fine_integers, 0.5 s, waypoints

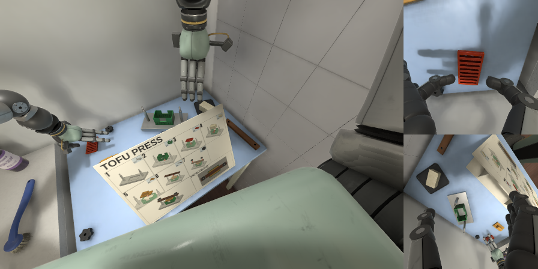R 501 -131 343, 0 0 -100, -89 45 0, 126, tips 0 -75 145, 23 74 147, 0 74 147, -23 74 147. L 619 402 43, 18 0 -98, -3 100 -1, 50, tips 0 35 131, 23 -103 129, 0 -33 132, -23 -99 133. Base. Camera 123 -22 607, 54 -18 -82, -32 -95 0
50072,-13103,34252,16387,-26760,-52,12610,0,-7531,14509,2303,7364,14674,0,7363,14674,-2303,7363,14674,61864,40178,4282,-435,29640,-39,4979,0,3454,13083,2303,-10251,12907,0,-3295,13232,-2303,-9874,13256,0,0,0

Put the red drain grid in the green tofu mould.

50106,-13079,34230,16387,-26760,-58,12610,0,-7528,14510,2303,7360,14675,0,7360,14675,-2303,7360,14675,61453,40089,782,-440,29669,-60,5054,0,3532,13058,2303,-10326,12928,0,-3391,13243,-2303,-10308,12827,7,-6,-4
